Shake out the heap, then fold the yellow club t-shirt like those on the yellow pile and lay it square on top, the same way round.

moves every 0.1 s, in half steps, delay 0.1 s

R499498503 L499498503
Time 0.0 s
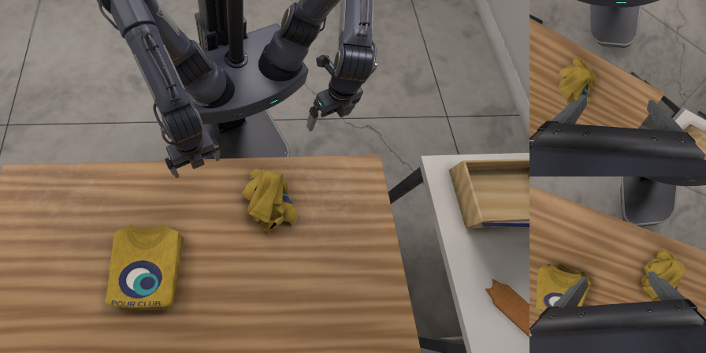C568 R465718345500600500590500544110e432631410 L557699374500600500590500544110e566631451

B503502495
B509507483
B518515467
R504500500 L504502500 B527521452
B534526441
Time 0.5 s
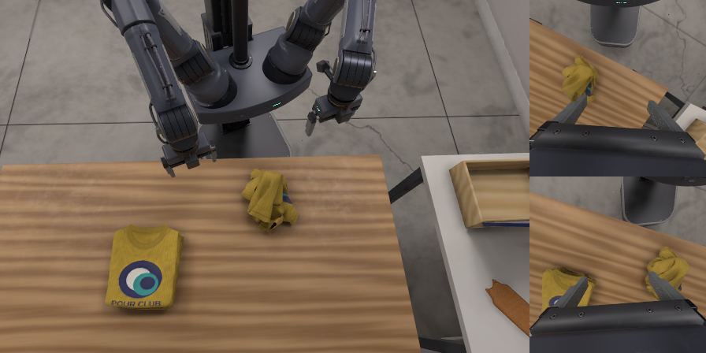C568 R463718344500600500593500538110e434631411 L556699367500600500592500538110e570631445

B538528433
B540529431
B538528433
B534526440
B529522448
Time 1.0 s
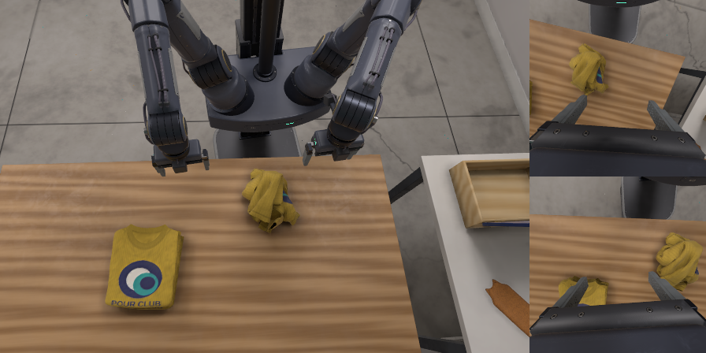C568 R457718342500600500599500515110e444631414 L553700341500600500599500515110e584631416

B520516463
B511509479
hold
hold
hold
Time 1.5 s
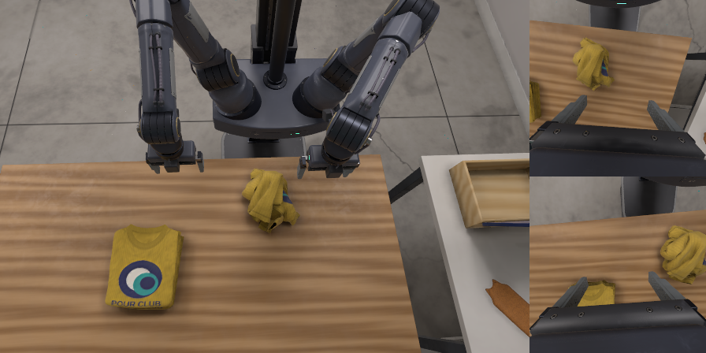C568 R454718342500600500600500505110e449631415 L550699333500600500600500505110e588631400

hold
hold
hold
hold
L494510501500504500500
L484524500500508500494
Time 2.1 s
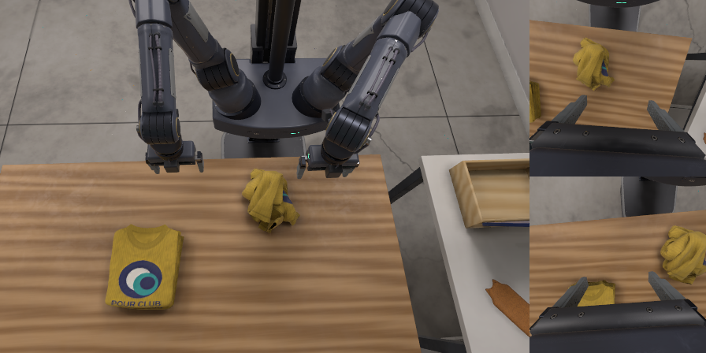C568 R454718342500600500600500505110e449631415 L550700333500600500600500506110e588631400

L467544498500514500500
L451558495500520500489
L444570494500524500500
L444574494498524501484
L444574494498524501500
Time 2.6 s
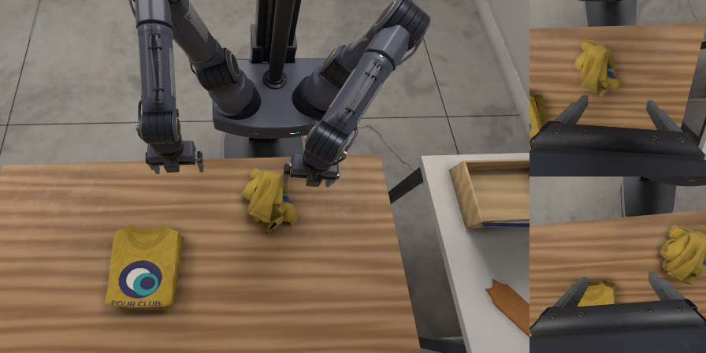C568 R454718342500600500600500505110e449631415 L540712331500600501600500491099e583634393

L443576495498524501495
L442574493500524500500
L444572494500524500495
L446572493498524501500
L449566494498522501500
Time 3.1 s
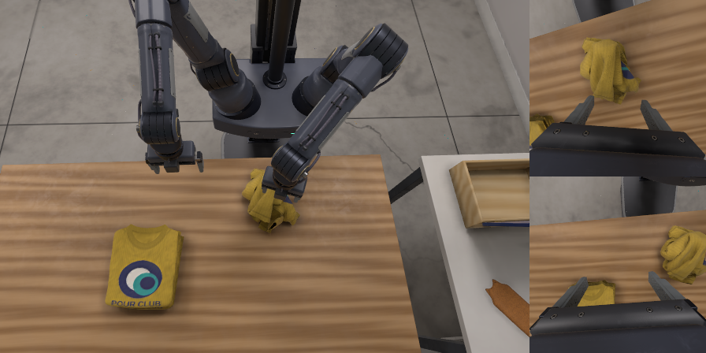C568 R454718342500600500600500505110e449631415 L524733329501600501595499469084e572641381

L461550496498518501500
L477530499499512503500
L491514500
hold
L501498502500500500500
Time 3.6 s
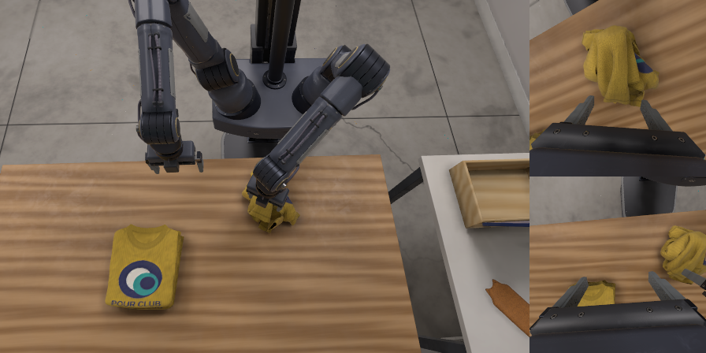C568 R454718342500600500600500505110e449631415 L515745327500600500590500456084e565647374

hold
hold
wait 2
L504498503
L505496504
hold
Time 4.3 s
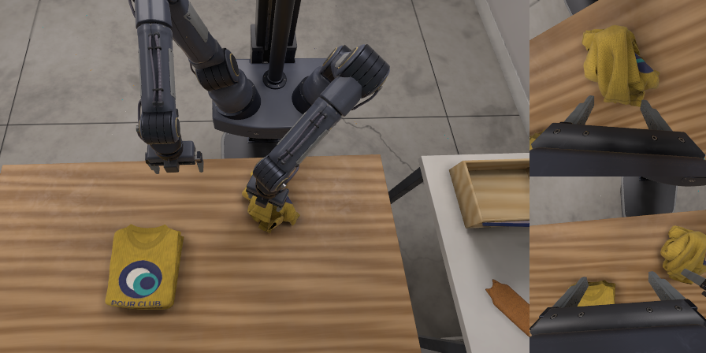C568 R454718342500600500600500505110e449631415 L515745327500600500590500456084e565647374

hold
hold
L500510496
L496526489
L493546483
L492560481
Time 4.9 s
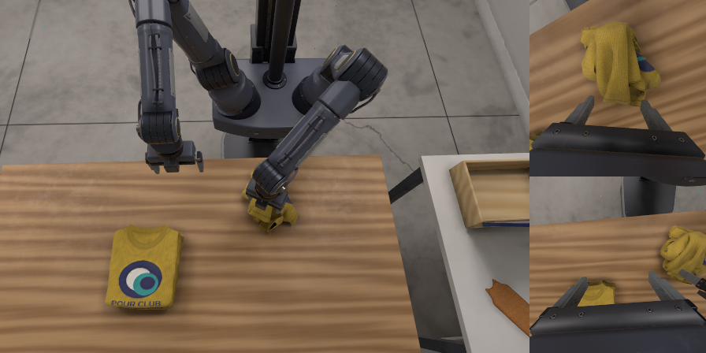C568 R454718342500600500600500505110e449631415 L515748326500600500590500456084e564648373

L493568483
L496568489
L497552495
L499538498
L501516502498500501497
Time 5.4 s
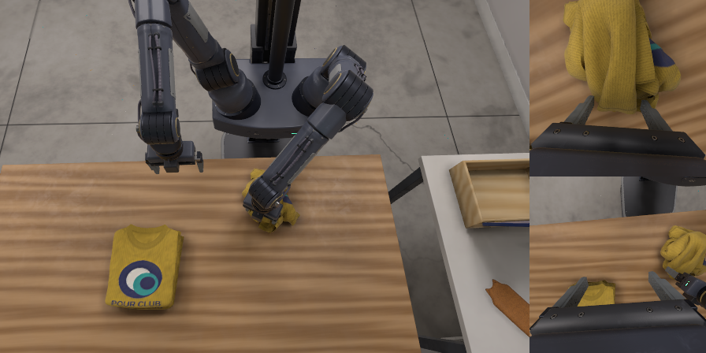C568 R454718342500600500600500505110e449631415 L513765322500600500590500456084e558658366

L503504501
L501498502500500500500
L501498502
hold
hold
L501498502500500500490
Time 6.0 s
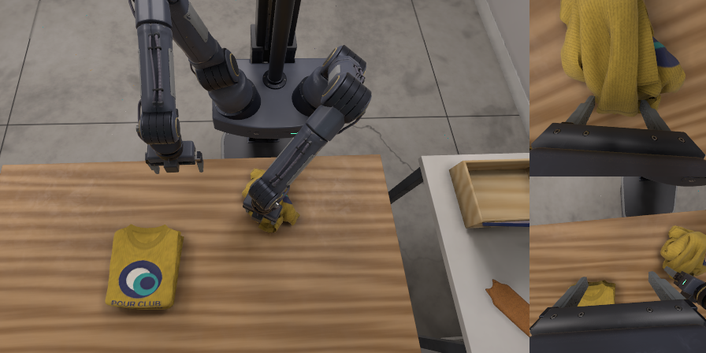C568 R454718342500600500600500505110e449631415 L513766322500600500590500456081e558659365

hold
L502500504500500500497
hold
L503498501
L503498501500500500490
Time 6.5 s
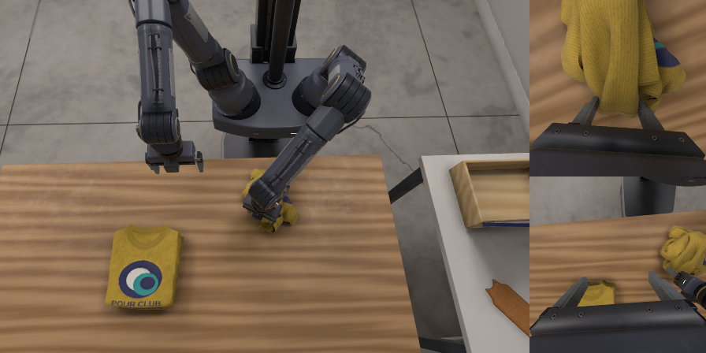C568 R454718342500600500600500505110e449631415 L513766322500600500590500456068e557659365

L503498501500500500490
L501498502500500500497
hold
hold
hold
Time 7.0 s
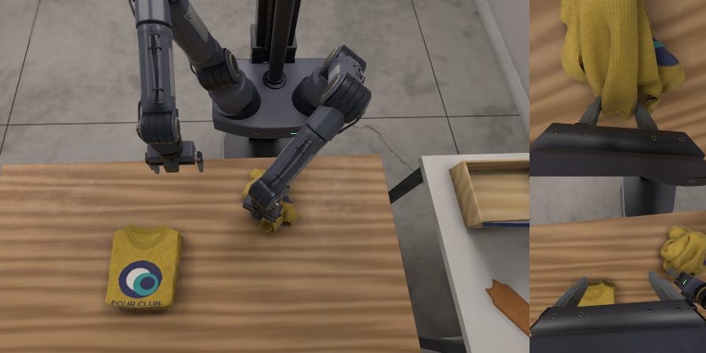C568 R454718342500600500600500505110e449631415 L513766322500600500590500456055e557659365

L501500502498500501490
L501500502498500501490
L504498503500500500496
hold
hold
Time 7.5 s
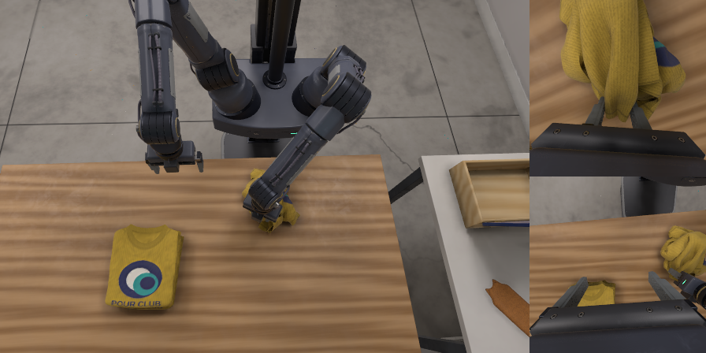C568 R454718342500600500600500505110e449631415 L513766322500600500590500456041e557659365

hold
L501498502500500500490
L501498502500500500490
L501500502500500500496
hold
hold
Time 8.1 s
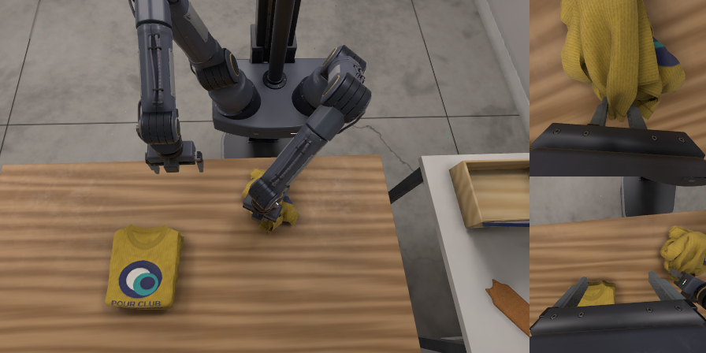C568 R454718342500600500600500505110e449631415 L513766322500600500590500456031e557659365

hold
hold
hold
L501498502500500500490
L501498502500500500490
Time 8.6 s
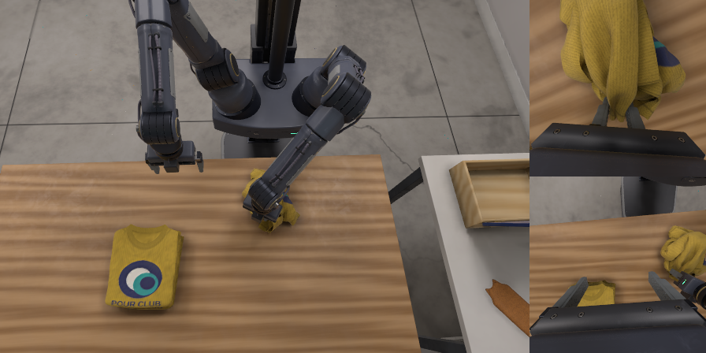C568 R454718342500600500600500505110e449631415 L513766322500600500590500456027e557659365

L501498502498500501496
hold
L504498503500500500500
hold
hold
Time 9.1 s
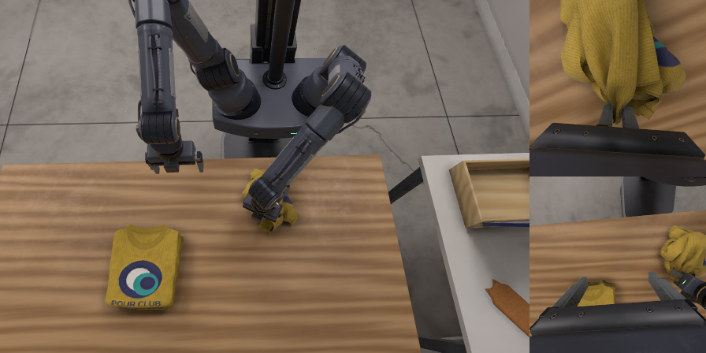C568 R454718342500600500600500505110e449631415 L513766322500600500590500456013e557659365

L501498502500500500493
L501498502500500500493
hold
hold
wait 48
L502484504496500502500
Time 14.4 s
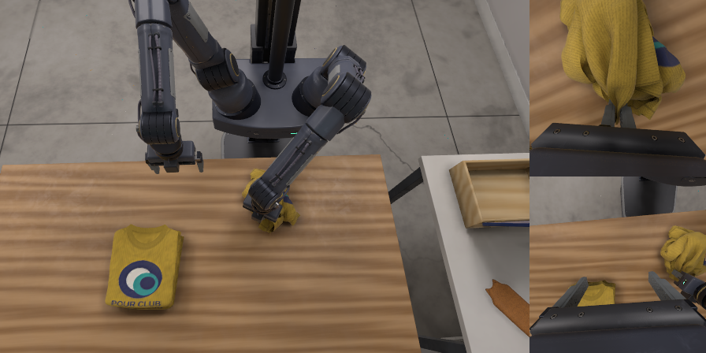C568 R454718342500600500600500505110e449631415 L513766322500600500590500456008e557659365

L503462505495500503500
L506430506489498506500
L507408508486496508500
L507390508483496507500
L507386508483496507500
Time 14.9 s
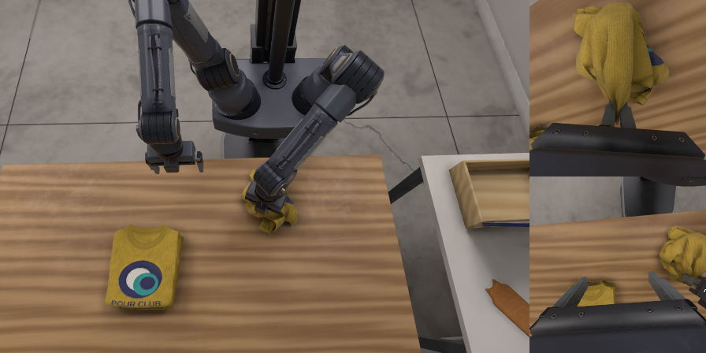C568 R454718342500600500600500505110e449631415 L514750323496600491591500458008e562650372

L510384506481496508500
L512386505481496508500
L511384503484496509500
L510382501484496509500
L511382499480496509500
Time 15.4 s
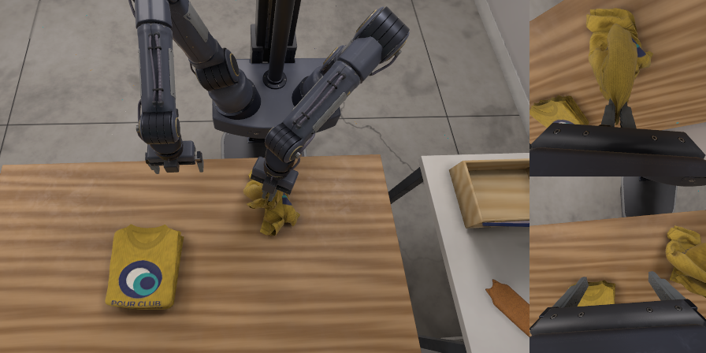C568 R454718342500600500600500505110e449631415 L516719324489596475592500461008e573636389

L511384499477496508500
L514384497475496509500
L513380495474498510500
L514382492472498511500
L514382492472498511500
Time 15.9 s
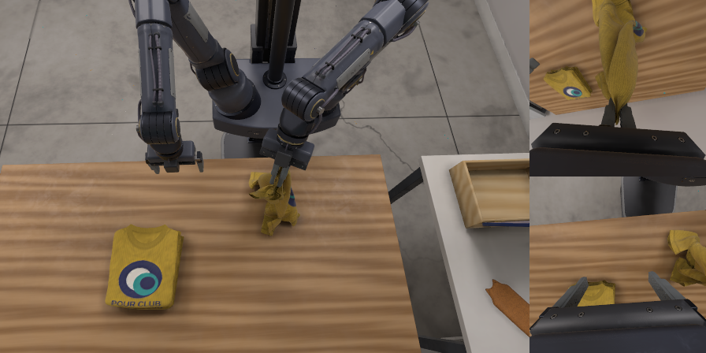C568 R454718342500600500600500505110e449631415 L519688323483587454593499464008e583629404

L516380491470496512500
L518382490472496511500
L518382488471496509500
L518380488469498510500
L518380488470498512500
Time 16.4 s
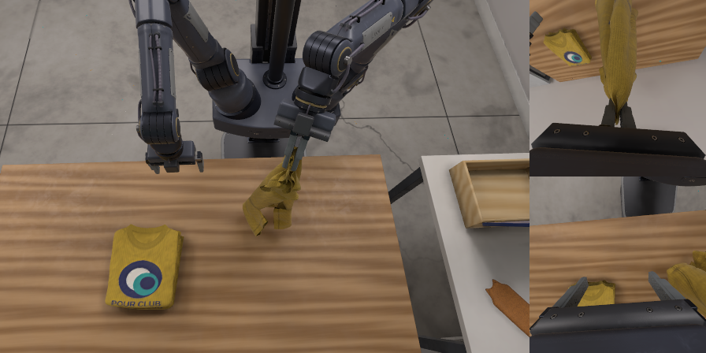C568 R454718342500600500600500505110e449631415 L523657320477570432594499467008e590628414

L520380487472496511500
L522378486472496511500
L520382487472498511500
L522380486470498512500
L522390486472496511500
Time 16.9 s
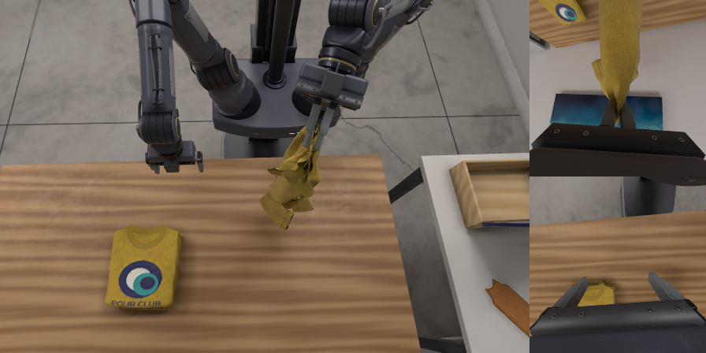C568 R454718342500600500600500505110e449631415 L528625315473547416595500469008e593628418

L517418489479496507500
L511446492486498503500
L505474497
hold
hold
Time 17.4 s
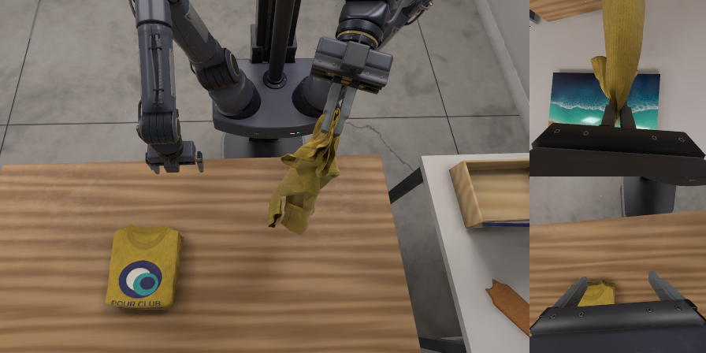C568 R454718342500600500600500505110e449631415 L531610313473535410596500471008e592628417

hold
L502498504
hold
hold
hold
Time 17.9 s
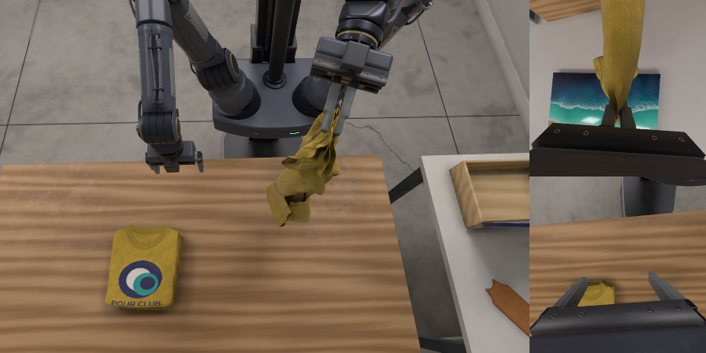C568 R454718342500600500600500505110e449631415 L531610313473534410596500471008e592628417

hold
hold
hold
hold
hold
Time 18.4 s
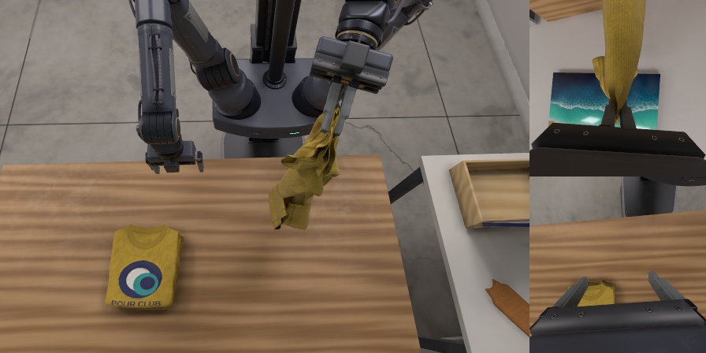C568 R454718342500600500600500505110e449631415 L531610313473534410596500471008e592628417

hold
hold
hold
hold
hold
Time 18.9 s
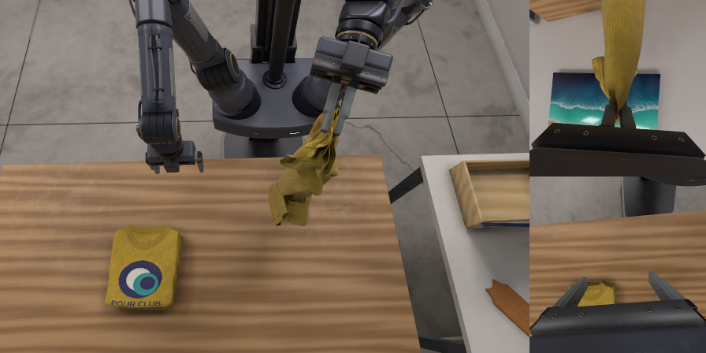C568 R454718342500600500600500505110e449631415 L531610313473535410596500471008e592628417

hold
hold
hold
hold
hold
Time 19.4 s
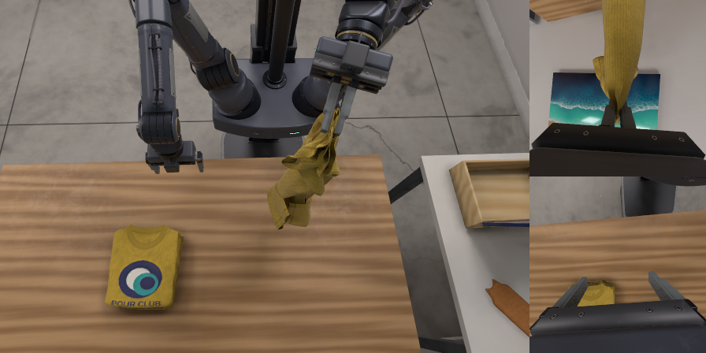C568 R454718342500600500600500505110e449631415 L531610313473535410596500471008e592628417

hold
hold
hold
hold
hold
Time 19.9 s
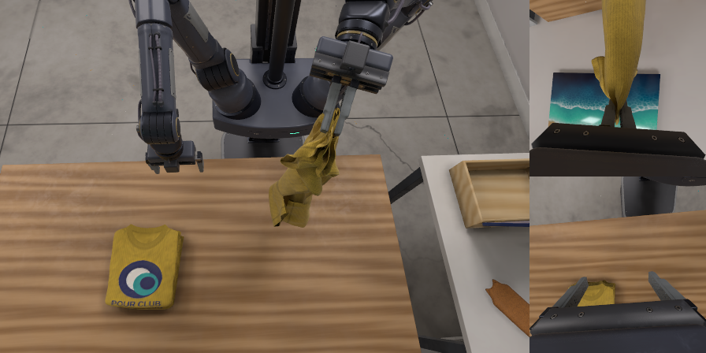C568 R454718342500600500600500505110e449631415 L531610313472535410596500471008e592628417

hold
hold
hold
R503496501496498497500 L500502504498502501500
R504490498491494496500 L498506505498506501500
R505482497484488491500 L498514508500512500500
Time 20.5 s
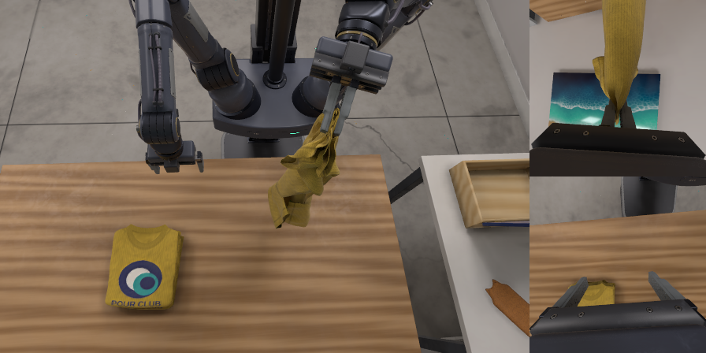C568 R454718342501600499600499506110e449631415 L531610313472534410595500470008e593628417

R507476496478482485496 L494520510500518500500
R507474496475480484500 L492524511500520500500
R509472495474478482494 L492526511501520502500
R509470495474478482500 L494526510501522502500
R509470495473478483497 L492526511500522500500
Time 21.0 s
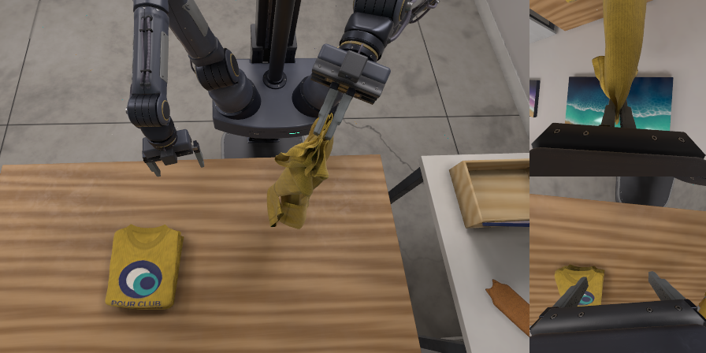C568 R455712340515597482597489523105e448631426 L529616315459534416590500456008e597628420

R510470497473480483500 L493524513500522500500
R510470497472480481500 L493526513500522500500
R509468495472478481500 L492526511500522500500
R510468497474478482496 L492526511500522500500
R510468497474478482500 L493526513500522500500
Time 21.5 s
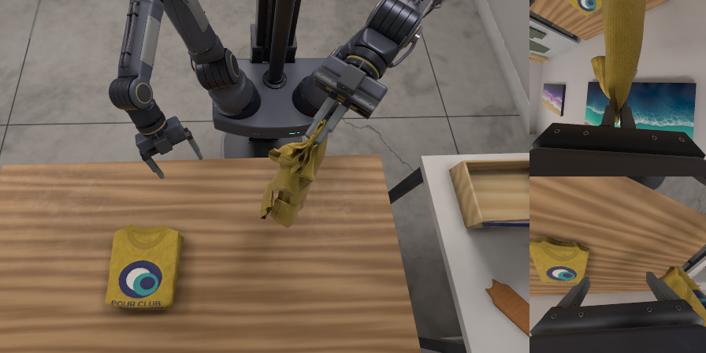C568 R458704339536586463588482545102e448631434 L527623317443534426579500439008e601629422

R510468497473478483500 L493528513500522500500
R510466497473478483500 L493526513500522500500
R509468500473480483496 L493526513500522500500
R509468500473480483500 L493526513500522500500
R510468501473478483500 L493526513500522500500
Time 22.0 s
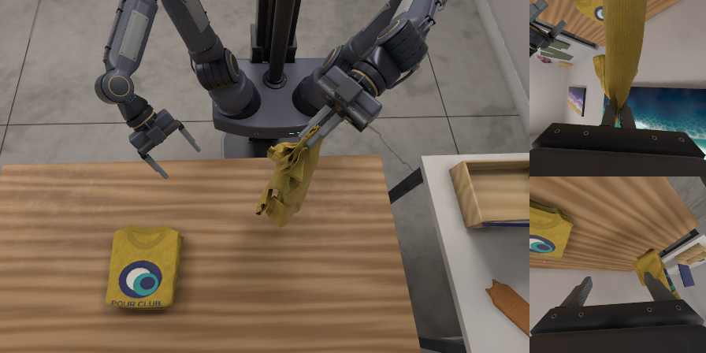C568 R460696338557568454574482565094e447632436 L525630319429534439565500424007e603630422

R509466500473478483500 L493524513500522500500
R509466500474478482496 L493526513500522500500
R510466501474478482500 L493526513500522500500
R508466502473478483500 L495524512500520500500
R508468502473480483500 L496524514500520500500
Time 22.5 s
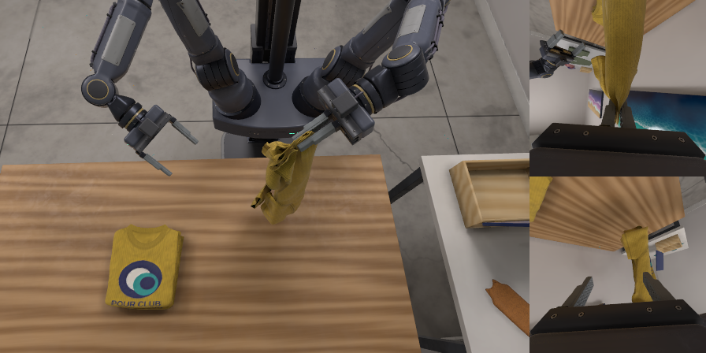C568 R462687337576545453557490582090e447631431 L523638322418534454549500413007e603630419

R506470503475482484500 L494524515500520500500
R505476504482486487500 L497518511500514500500
R504486503489490492497 L499510507500510500500
R504492503495494496497 L500504504
R502496504499498498497
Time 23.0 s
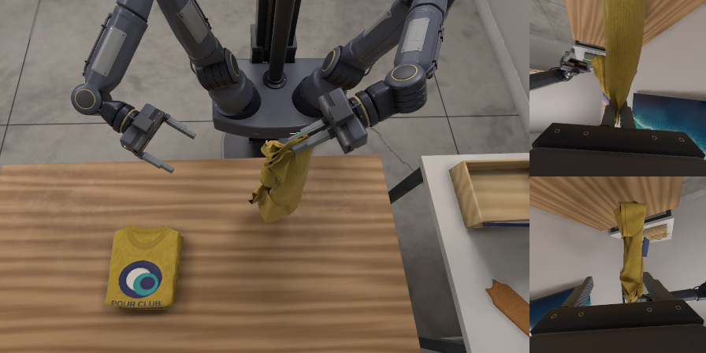C568 R463681337587527458543500590090e448630423 L521643324412534466536500407007e603630416

R502498504500500500497 L500498504
hold
hold
hold
hold
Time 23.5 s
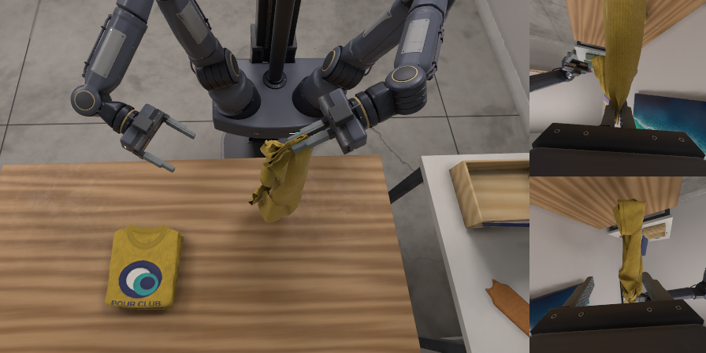C568 R463680337587526459543500591087e448630422 L521643324412534467535500406007e603631416

hold
R503498505
hold
hold
hold
hold
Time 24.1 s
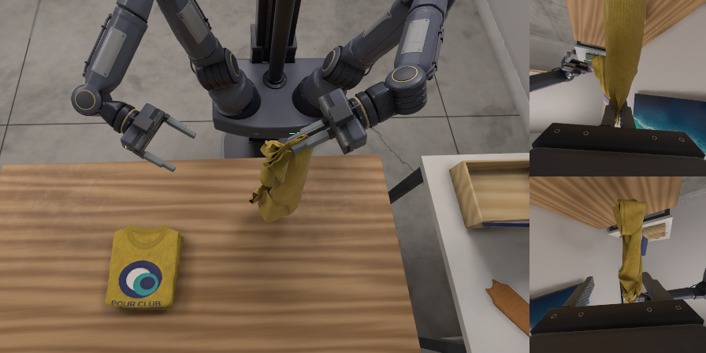C568 R464680338587526459543500591087e448630422 L521643324412534467535500406007e603631416

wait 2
R509494500499502498500 L502498499498498501500
R520488496499506498492 L503498494498494501500
R540478490496512497500 L505498488500488500500
R555472484495516496484 L507498485500482500500
R563468482494518494500 L507498480500480500500
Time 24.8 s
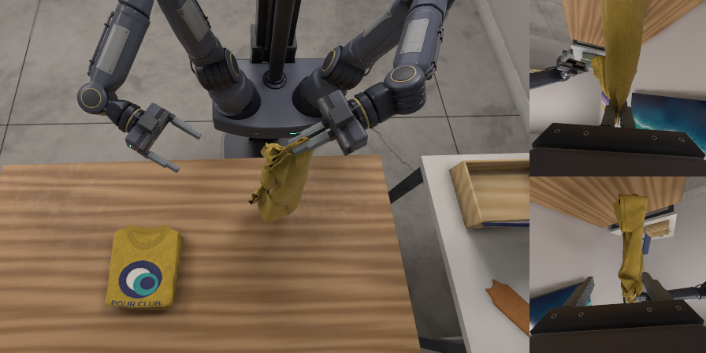C568 R468678336586524455547500589087e447631427 L522643322414534463540500408007e603630416

R565466481496520493481 L506498478500478500500
R564466479496520493500 L506498478500478500500
R565466481494520494493 L507498480498478501500
R565466481494520494500 L506498478498478501500
R566464480494520494493 L508498477500478500500
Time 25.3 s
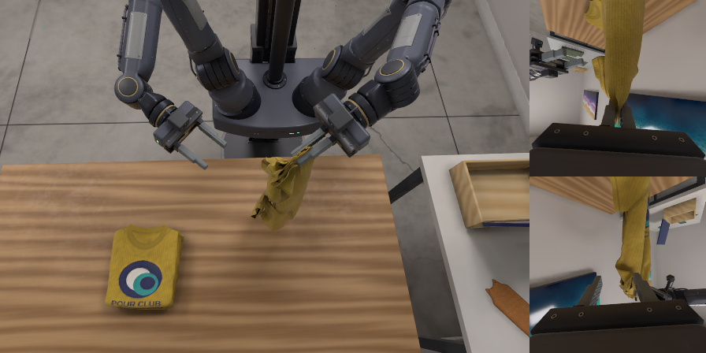C568 R485670330578517440561501579056e445633439 L523643316422534447557500418007e603630418

R562466480494520494500 L507498480500480500500
R557470483495518496497 L508498482500480500500
R542476489495514496500 L507498487500486500500
R528484494498508496500 L503498494499490498500
R514492497499504498500 L503498496
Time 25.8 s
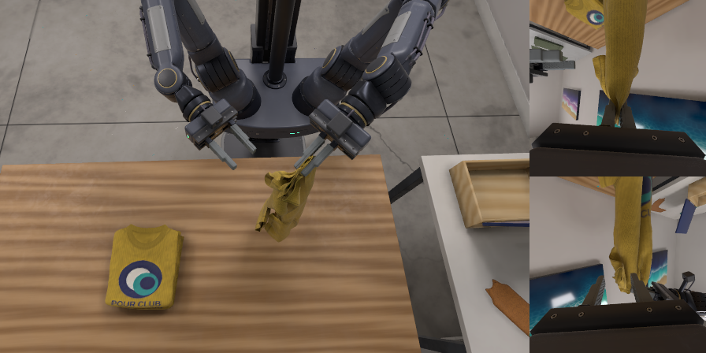C568 R500662325568511427573500568046e442635441 L525643311433534434570500429007e601630418

hold
hold
hold
hold
hold
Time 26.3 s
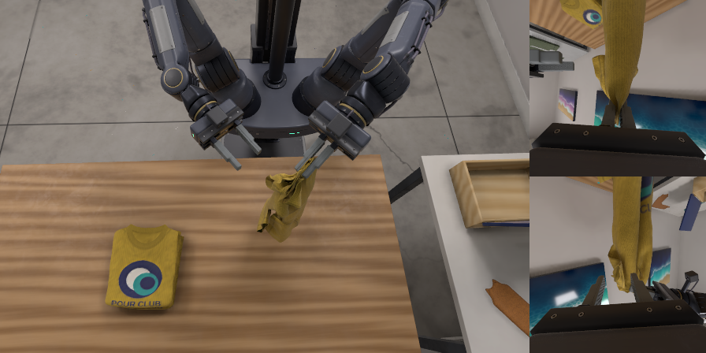C568 R502661325566510426574500567046e442635441 L525643310435534433572500430007e601629418

hold
hold
hold
hold
hold
hold
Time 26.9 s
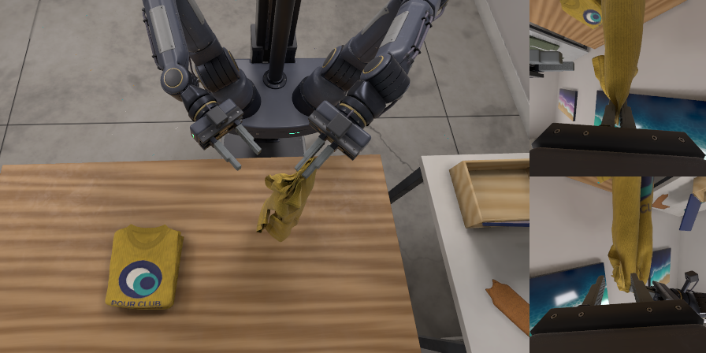C568 R502661325566510426574500567046e442635441 L525643310435534433572500430007e601629418

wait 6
R509500495
R517502486500500500494
R530502472
R539504463500500500490
R543506458
